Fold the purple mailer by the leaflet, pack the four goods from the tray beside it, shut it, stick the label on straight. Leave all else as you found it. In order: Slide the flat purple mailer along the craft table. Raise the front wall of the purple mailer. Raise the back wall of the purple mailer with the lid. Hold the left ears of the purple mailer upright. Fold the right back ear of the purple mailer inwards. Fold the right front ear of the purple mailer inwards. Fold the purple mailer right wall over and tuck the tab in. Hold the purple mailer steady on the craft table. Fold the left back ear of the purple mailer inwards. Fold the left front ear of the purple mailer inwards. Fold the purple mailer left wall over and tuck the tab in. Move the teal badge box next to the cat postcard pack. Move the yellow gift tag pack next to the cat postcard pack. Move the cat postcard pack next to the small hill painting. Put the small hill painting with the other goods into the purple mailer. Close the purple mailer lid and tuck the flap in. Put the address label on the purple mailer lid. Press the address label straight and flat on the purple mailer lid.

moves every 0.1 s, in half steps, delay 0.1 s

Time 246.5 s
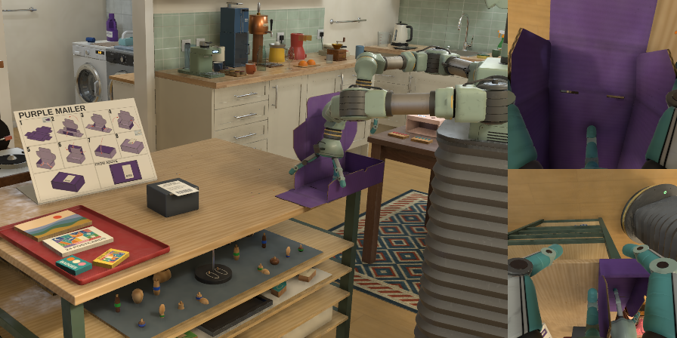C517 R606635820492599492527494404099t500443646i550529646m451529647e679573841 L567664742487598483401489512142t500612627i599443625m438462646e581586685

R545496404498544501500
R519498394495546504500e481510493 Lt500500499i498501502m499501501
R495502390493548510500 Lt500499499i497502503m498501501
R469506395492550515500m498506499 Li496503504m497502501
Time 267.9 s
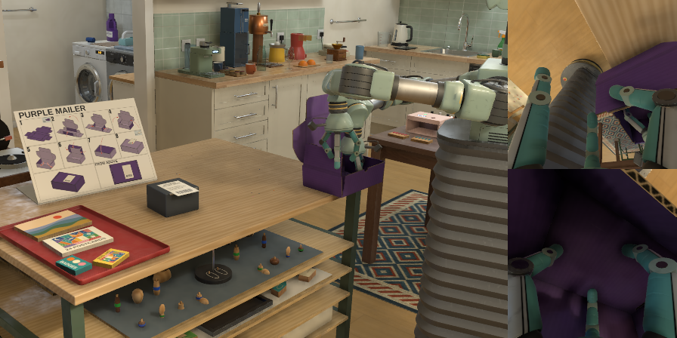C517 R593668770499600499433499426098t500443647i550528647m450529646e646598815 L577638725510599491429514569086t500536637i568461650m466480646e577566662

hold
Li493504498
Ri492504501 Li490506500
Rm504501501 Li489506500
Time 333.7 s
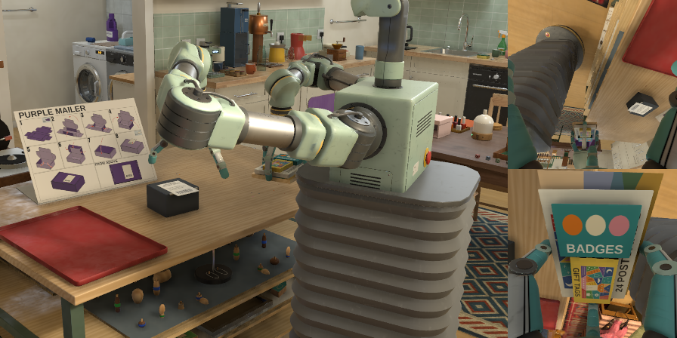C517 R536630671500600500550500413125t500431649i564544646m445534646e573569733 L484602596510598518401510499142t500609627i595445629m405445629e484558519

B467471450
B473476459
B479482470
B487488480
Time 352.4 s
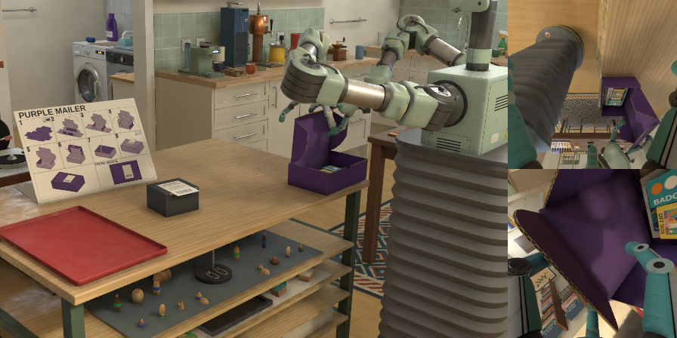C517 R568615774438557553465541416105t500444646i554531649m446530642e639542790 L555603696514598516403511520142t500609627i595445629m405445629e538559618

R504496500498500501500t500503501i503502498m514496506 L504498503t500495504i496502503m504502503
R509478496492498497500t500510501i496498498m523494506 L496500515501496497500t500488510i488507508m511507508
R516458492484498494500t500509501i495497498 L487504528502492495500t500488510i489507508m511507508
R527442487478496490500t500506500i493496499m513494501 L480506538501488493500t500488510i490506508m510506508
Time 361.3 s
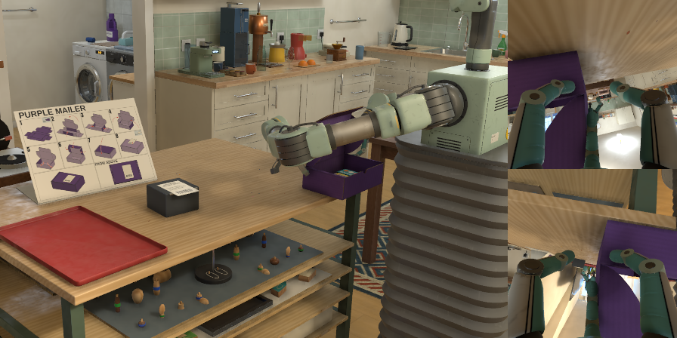C517 R589651796439562451548479415061t500461647i534517646m467519647e693598816 L548651749539562568408521534061t500538647i535483646m467481647e536606640

R474504510i499503501 L487502524
R460500523 L473502537i498497501
R451498532i497503501 L463500544i495497500
R449498533i495503501 L459498545
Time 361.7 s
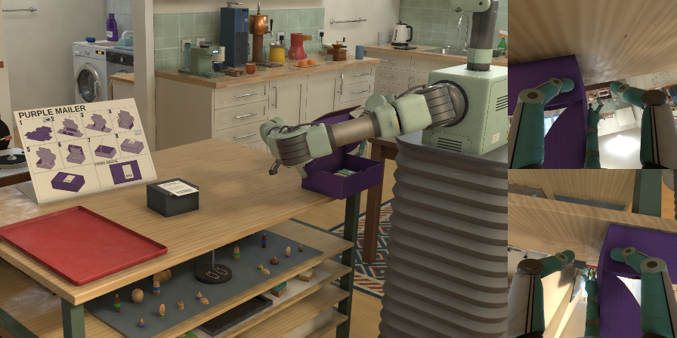C517 R586652798439562451547479414062t500461647i537518646m467519647e690599816 L546652752539563567408521534063t500538647i537482646m466481647e536607644

R449498533 L459498545i494497500m501500500
R450498530i494502501 L461496545
R450498530i493501501 L463496544i494498501
R458498524 L471496538i493497501
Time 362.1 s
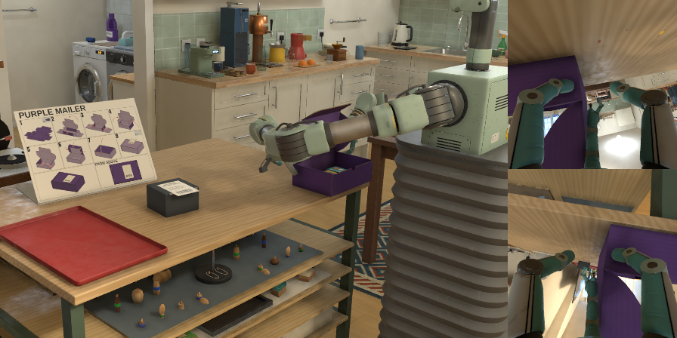C517 R578652806440563451547479415063t500461647i536520647m467519647e679599815 L537652759540563567408521535062t500538647i536481646m467481647e537606654

Ri493501500 L486496526
R484496499i493501500 Li492497501
Ri493501500
Ri492501500 L508496507i491498500
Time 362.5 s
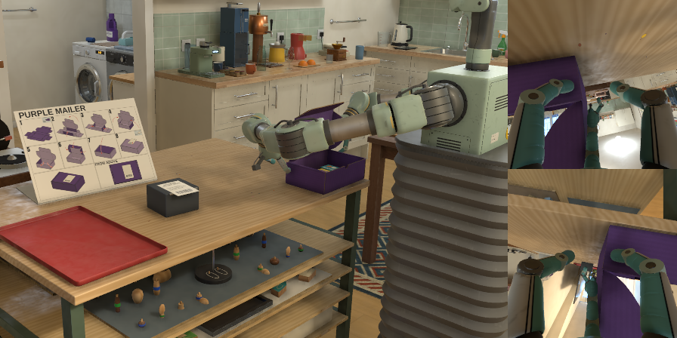C517 R574652809440563451547479415062t500461647i535519647m467519647e675599814 L533652762539563567408521534062t500538647i536481647m467481647e537606658

R493496490
hold
Ri491502499 Li490498499
L510496507
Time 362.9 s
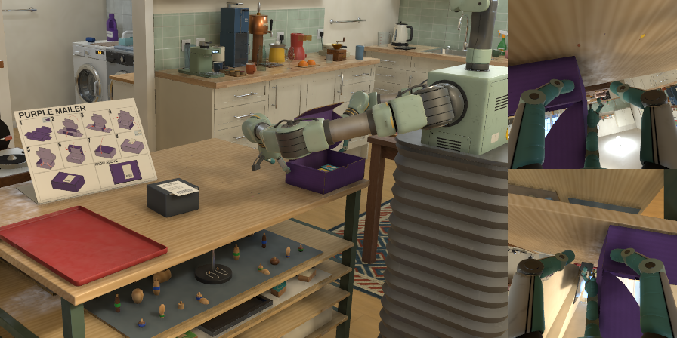C517 R574652809439563451547479414062t500461647i535519647m467519647e675599814 L533652762539563567408520534062t500538647i535481647m467481647e537606658

Li490497499
Ri491503500
R498488492 L508486503i490497499
R510470498499504503500 L505466496502500499500
R518448500i491504499 L503442492502502499500
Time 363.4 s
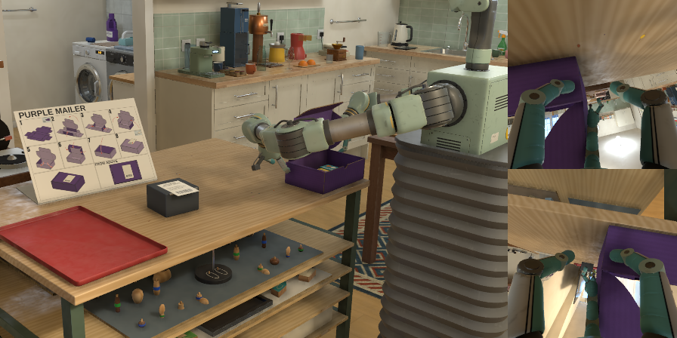C517 R574652810439563451547479414061t500461647i534518647m467519647e675599814 L533652763539563567408520534061t500538647i534481647m467481647e537606658

R521426497 L507422488i490497499
R520416491 L514416487
R518416483i498501500 L519418484i498499500
R517426479i505498501 L522428485i506502501
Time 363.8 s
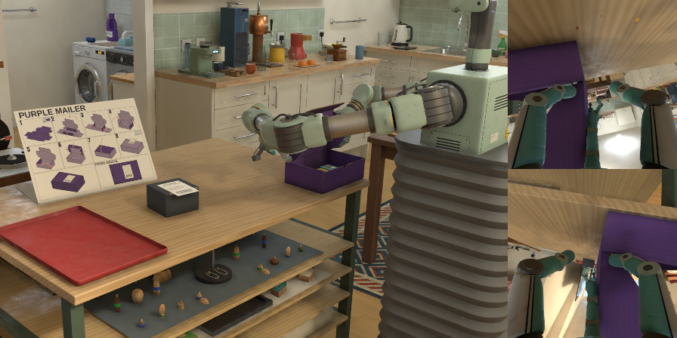C517 R576642810438562452546479414058t500461647i526522646m467519647e680594816 L534642761540563567409520535057t500538647i525478646m467481647e535601655

R513438476i507497501 L524440491i508503501
R504452471 L528454498m500499500
R495470467 L533472509
R491484467 L531484514
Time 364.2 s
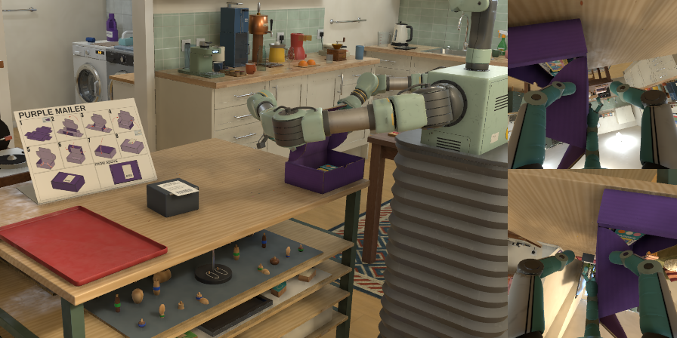C517 R578632806438562452546479414060t500461647i532519647m467519647e684589817 L537632760540563567409520535059t500538647i532481647m467481647e534596652

R493492475 L523492511
L513496505502500499500m499500500
R498496492 Li499498500
Ri499501499
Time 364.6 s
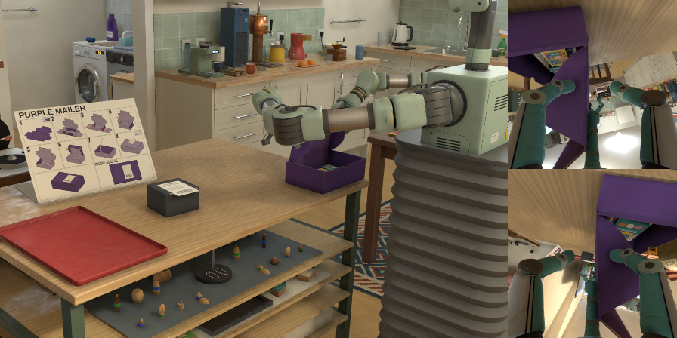C517 R577630802438562452546479414061t500461647i534518647m467519647e683588817 L541630762540563567409520535061t500538647i534482647m467481647e534595653

Ri499502499m500501500 Li499498499
Lm500499500
hold
R511500490i498501500 L510500493i499499500
R521502484 L520502486
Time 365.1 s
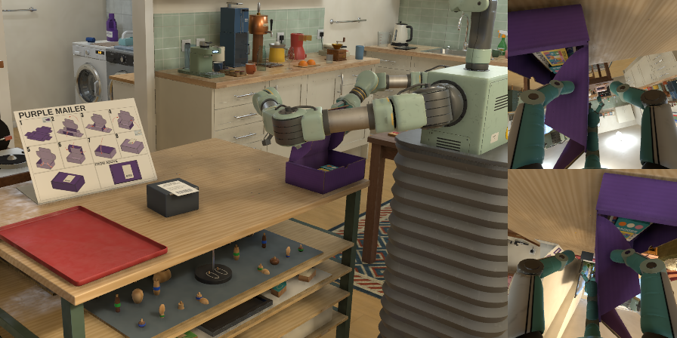C517 R577630802438562452546479414061t500461647i534519646m467519647e683588817 L541630762540562567409521535061t500538647i534480646m466481647e534596653

R529504477 L529504477i498499500m500499500
R532506474m500501500 L532506474
R532510474 L532510474
R529514473i499500501e522504501 L530512475m501499500
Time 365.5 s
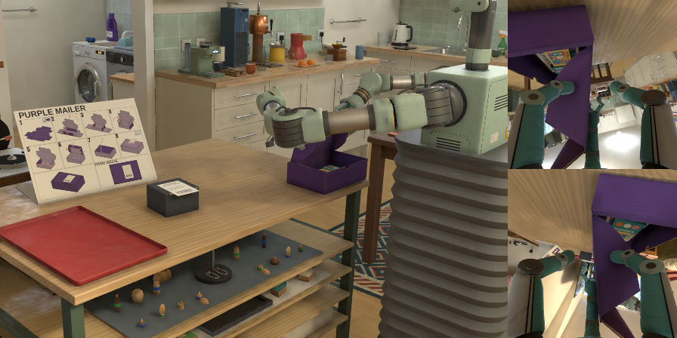C517 R580631799438562452546479414061t500461647i533520646m466519647e687588818 L544631759540562567409520535061t500538647i533480646m466481647e534596650

R521510479e513502500 L522510481i499500501
Re504500500 L514504487500502500500i500501501m502499500
R506500493
Rm502501500 L503500496
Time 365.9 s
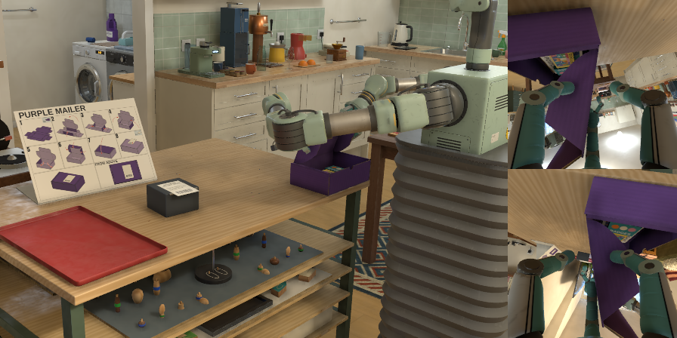C517 R584633796438562452546479414062t500461647i533520647m465519647e691588818 L548633756540562567409520535061t500538647i533480647m466481647e534597646

hold
Lm503499500
Ri500500499m503500500
R500492500 L500492500
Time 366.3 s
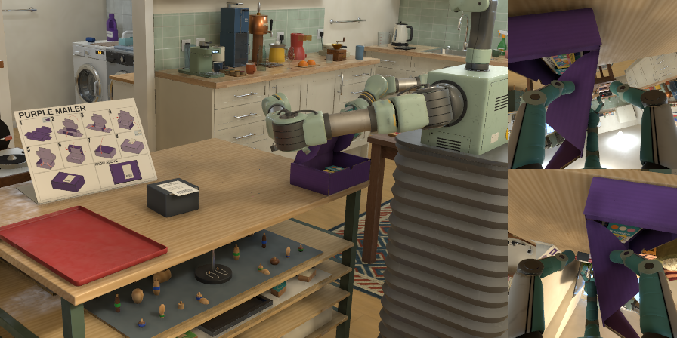C517 R584633796438562452546479414061t500461647i533519647m466519647e691588818 L548633756541562567409521536061t500538647i533481647m466480647e534598646

R495478504501502502500 L495480504501500502500
R493464510502502504500 L491466509502502504500i500501499m503500500
R492456511504502503500i500499500 L487456510
R493452510504502505500 L487452510504502505500
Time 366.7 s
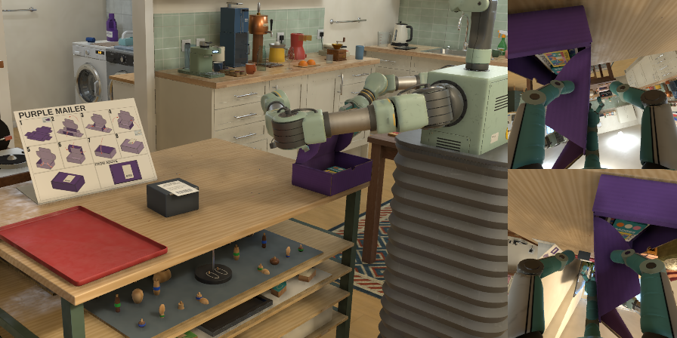C517 R583630797437562453545480413061t500461647i534520646m468519647e691588818 L547630757540562567409520536061t500538647i534481647m468481647e534596647

R496450506508502507500m501501500 L492450506508500507500
R498450501510502511500 L496448502511500510500i498500500m499500500
R503448496510500513500m500502500 L503448496512500512500m498500500
R508452489511500515500 L510450493513500514500
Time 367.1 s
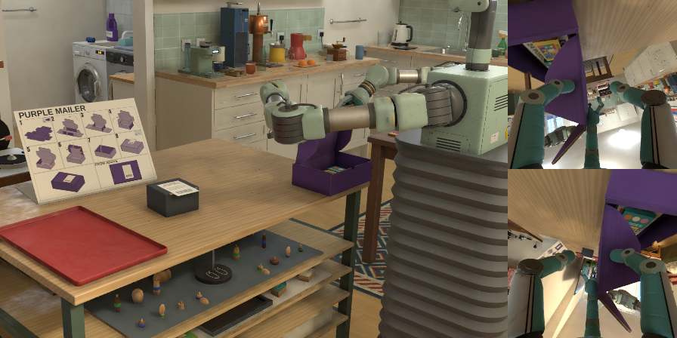C517 R582622799434561456545485412061t500461647i535518646m468519647e692584818 L545622758538561569408514538061t500538647i535481646m468481647e533593648

R516458482514500516500i497501501 L520458486514500516500i496500500
R523472474515500517500m499501500 L528472480516500515500
R526492470515500517500i497501500 L531492477516500515500i496499500
R526510470514500516500m499499500 L530510475516500515500
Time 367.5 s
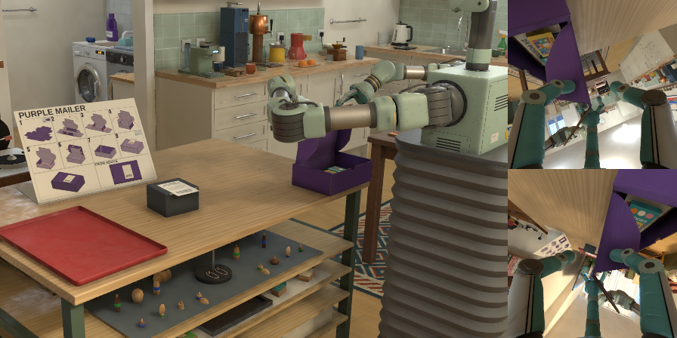C517 R585616796428558461546498411061t500461647i534519647m467520647e699582818 L549616756532558575408502538060t500538647i533482647m467481647e533591642

R527520472514500516500 L528518476515500517500
R528522474517500517500i498502500 L528520474517500517500
R528522474517500518500i499501500 L528522474517500518500
R528522474518500520500 L528522474517500518500
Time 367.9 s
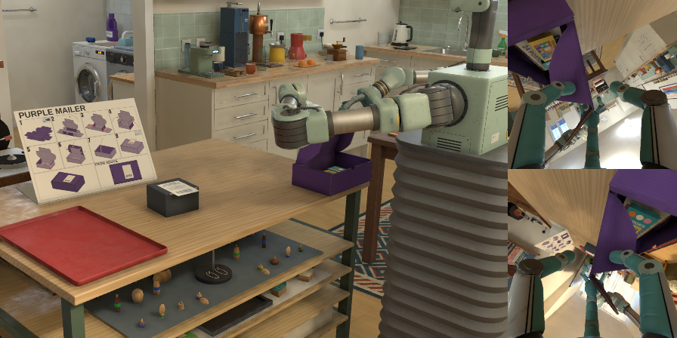C517 R589619792423554466546509412062t500461647i532519647m464519647e704583818 L552619753527555579408491538061t500538647i531480647m465481647e533593637

R527524472518500520500 L529524473518500520500i500500499m503500500
R527526472518500520500i501500500m505500500 L530524475518500520500i501500500
R526526475517500518500 L528526476518500520500m505500499
R522524476517500517500m506500499e522512494 L524524480515500517500i502500500
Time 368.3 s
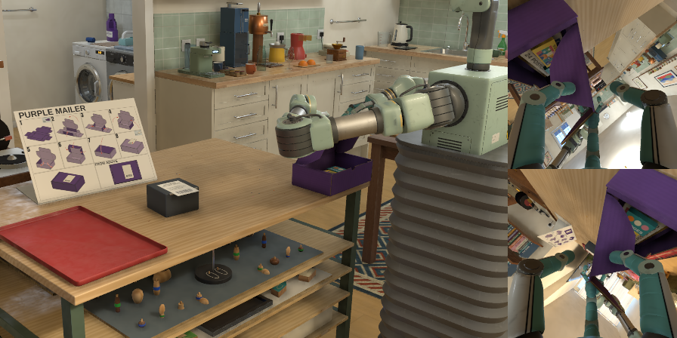C517 R594623788416547472544525414063t500461647i532519647m463519647e712587817 L557623748521548585410475536062t500538647i532481646m463480647e536598628

Rm507500499e512508497 L514516487510500511500i501499500m506501499
R507510492i501500500m508500499 Li501499500m507501499
L502504499m508501499
Rm508499499 Lm508502499
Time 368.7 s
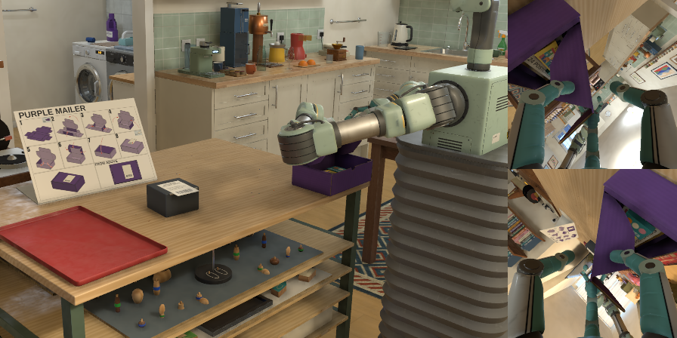C517 R596624786414544473542531415063t500461647i533519647m464520647e714587816 L559624746519545587412469535063t500538647i533480646m464480647e537600626

Rm508499499 Lm508502499
Rm509498499
R505510496503500501500 L504508494502498504500m509503499
R513518490506500504500 L512516488505498506500
R519526484508502507500m509497499 L517526481507500510500i499500501m509503499e509516482
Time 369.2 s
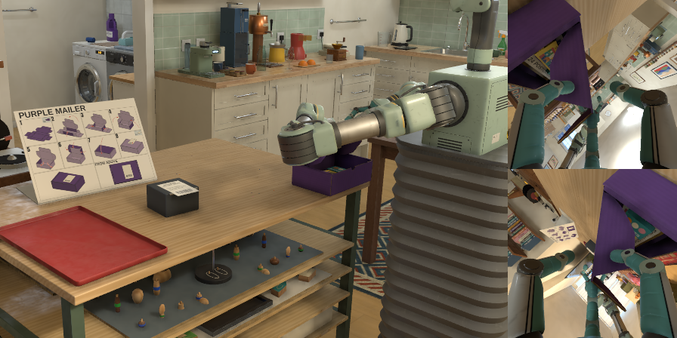C517 R596625785414543473542532415063t500461647i534519647m465521647e715588816 L560625746519544588412468535063t500538647i534480646m465480647e537602624

R520530482511502508500i499501500 L517530481507500510500m509503499
R513532490511502510500m510497498 L510532489508500512500
R500532500511502510500i498501500m509497498 L499532498509498509500
R488524512i498500500 L487522510506498508500m506502499
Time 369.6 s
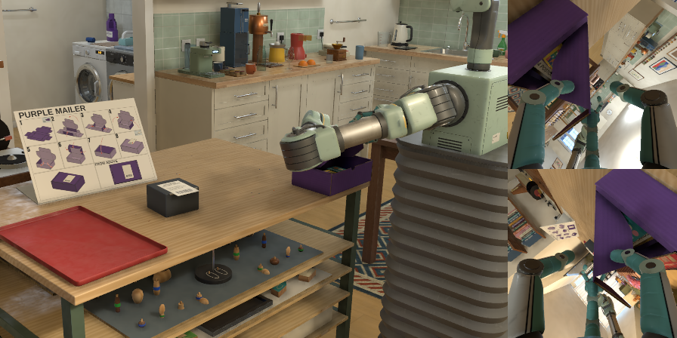C517 R599629782412540476540539417061t500461647i534520647m468520646e718595814 L563629743516541590414461533060t500538647i534480647m469481647e539605621

R479514521 L478512519504498505500
R481506520m505498499 L480504518i498500499m504502499
R488502512
Rm503499500 Li498500499m503502499
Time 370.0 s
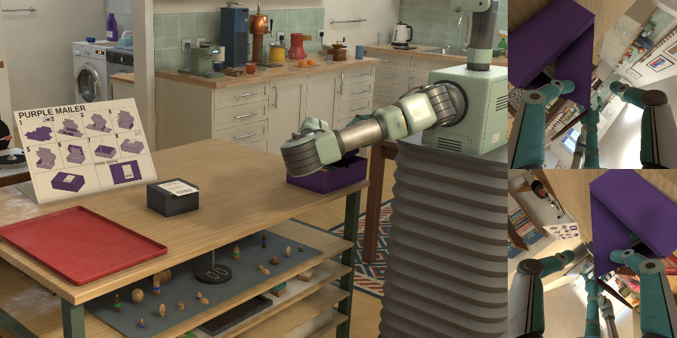C517 R596632785411539477539541418059t500461647i533520647m470519646e716596814 L560632746515539591415458532059t500538647i534481647m470481646e539607623

Rm503499500 Lm502501500
Rm502499500
Rm501499500 Lm501500500
R501498497501500502500i499500500
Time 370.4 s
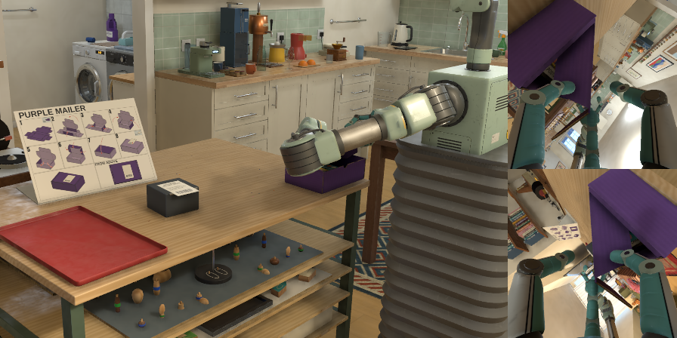C517 R596632786411539477539541418059t500461647i533519647m470518646e716596814 L559632746515539591415458532058t500538647i533481646m470482647e539607623

Rm501500500 Lm500500499
R503490501497502495500t500494500i505503500m495504500
R506472508491506476500t500486500i514508500m485509500 Lm499499500
R511452515483510459500t500479500i524514499m476514500e483432515
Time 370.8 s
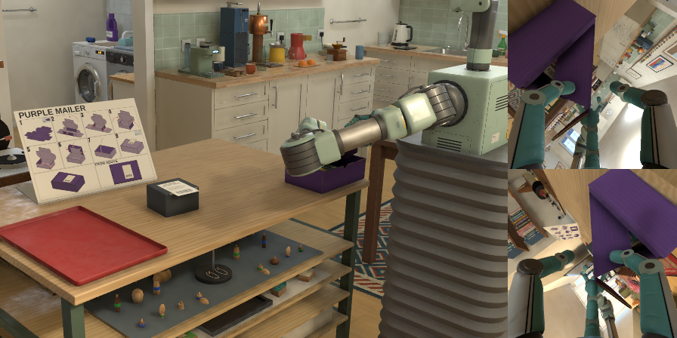C517 R596632786411539477539541417061t500460647i533520647m468518646e716596814 L559632746514539591415458531059t500538647i532481646m469482646e539607623

R517436517480512448500t500475500i525514499m475514500 Li500500501
R513432509478514444500t500476499i520511499m479511499 Lm499498500
R500434496477516442500i510506500
R484442481479518441500t500493500i504502500
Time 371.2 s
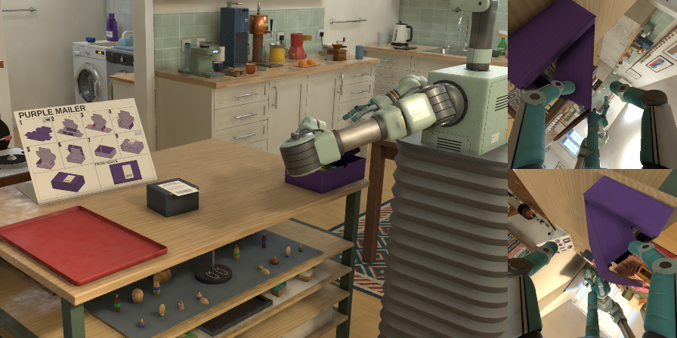C517 R598624789422558478541522411122t500431647i560535646m441534647e713584817 L559632746514539591415458531059t500538647i533481647m468482646e539607623

R468458469482522442500 Li500499500m500498500
R456474459484524441500t500501500m500501500
R449488453486526442500 Li501499500
R448498451489526443500e347438479
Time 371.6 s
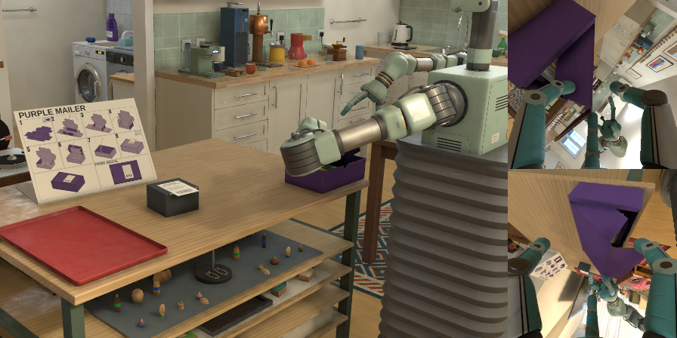C517 R594617785442579478533498406133t500425647i564537646m436537646e696573818 L559632746514539591415458531061t500538647i533481647m466481646e539607623

R451506452493528443500
R454514453495528443500
R456522454496530444500 Li500500499m502499501
R457528456498530444500
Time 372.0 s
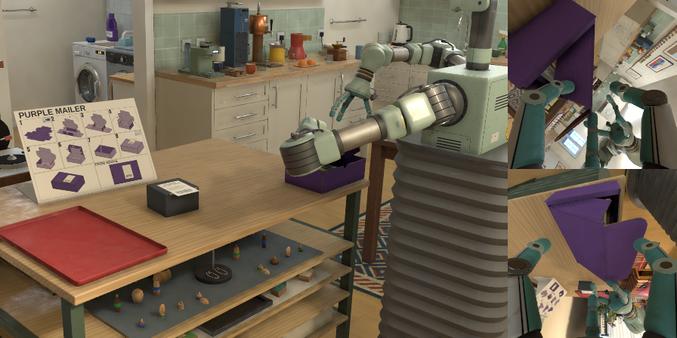C517 R585619777472594480512483402133t500426646i564537646m436538646e665562812 L559632746514539591415458531062t500538647i534481647m466481646e539607623

R458532458501530445500
R459536460502530444500 Li499500500m503499500
R461536459505532445500
R467536462507528453500
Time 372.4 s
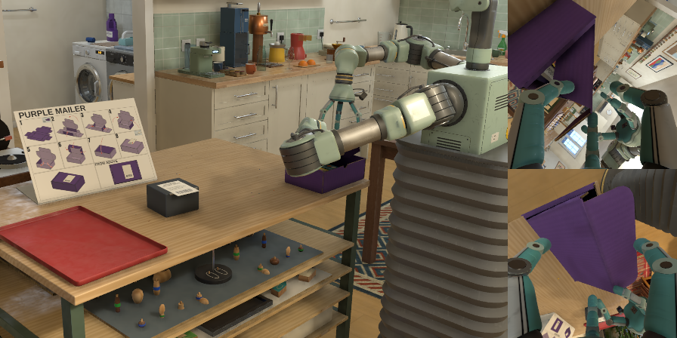C517 R579624771497598483492482402133t500426646i564537646m436538646e648559803 L559632746515539591415458531062t500538647i534481646m466481647e539607623

R481532474506518471500
R497530484 Lm504499499
R506528495 Li499500500
R510524498500500500500 L496492495495502504500
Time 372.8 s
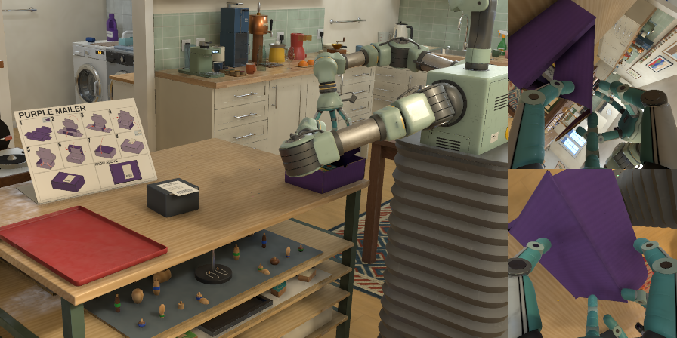C517 R575630766516598485477489403133t500426646i564537646m436538646e634561793 L558632746515539591415458531062t500538647i534480646m465480647e539607623

L466476479486506509500i498501500
L431470475476510511500m504500499
L406480493471514514500i500501500
L400500522469516514500i501500500m499501500
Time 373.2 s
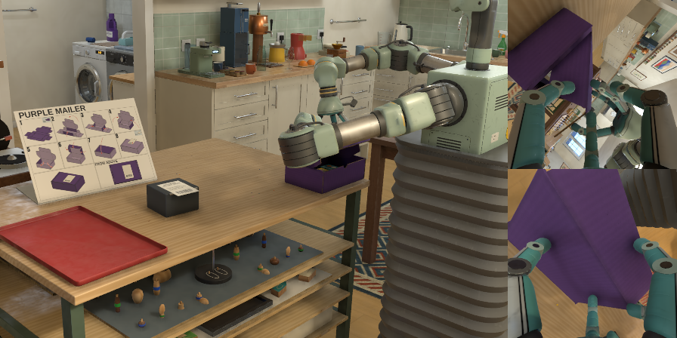C517 R576633765516598485477489403133t500425646i564537646m436538646e634563793 L551630743516547587418458538059t500538647i532481646m469480646e536595623

Rm500500501 L404518549467518515500m497501501
Rt500501501 L409530565468518513500
L420538575468518513500
L435546583468520513500
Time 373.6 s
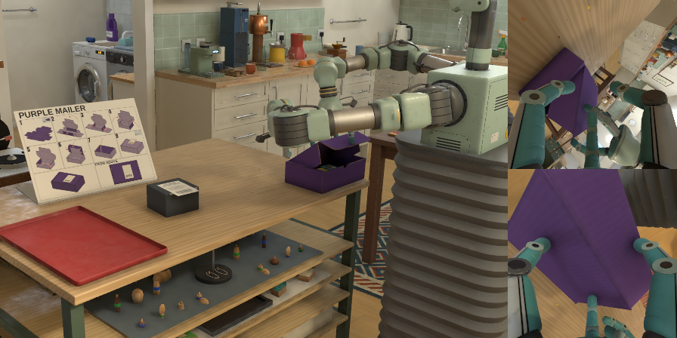C517 R576633765516598485477489403134t500425646i564537646m435537647e634563793 L536633749519561577425459551060t500538647i533481646m467481647e533591634

Rm501499500 L457552593468520513500
Rt500501500 L484558598468520513500
L511560599470520512500
Rm502499500 L532562597469520510500
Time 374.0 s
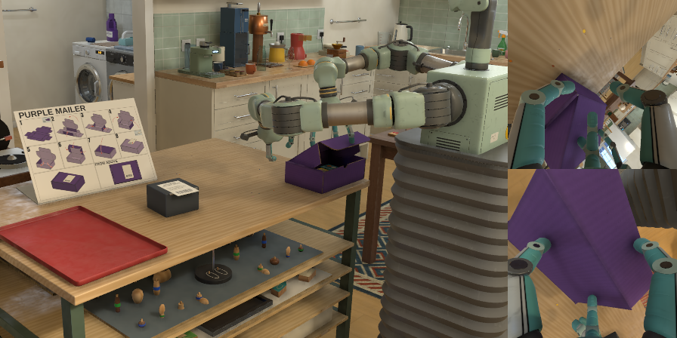C517 R576633765516598485477489403134t500425647i564537646m435537647e634563793 L527642763524575562434466567061t500538647i533481646m467481647e534590660

L545562596469522510500
L550554583473518508500
Rt500502500 L545540554483512506500
L538526524
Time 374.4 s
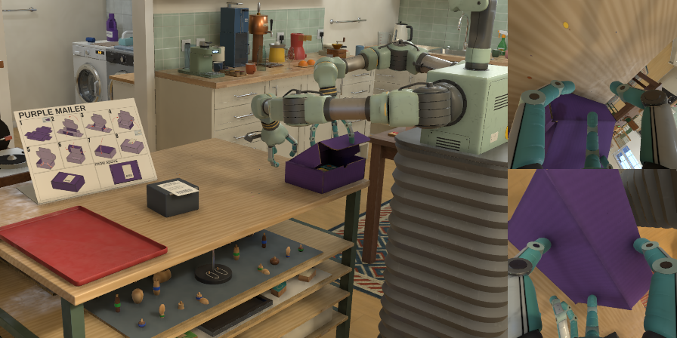C517 R576634765516598485477489403133t500425647i564537646m435537646e634563793 L533653779527586544445476580061t500538647i533481646m467481647e543590688

Rt500501500 L532518503
L527512496
Rm501501500 L517508494
hold
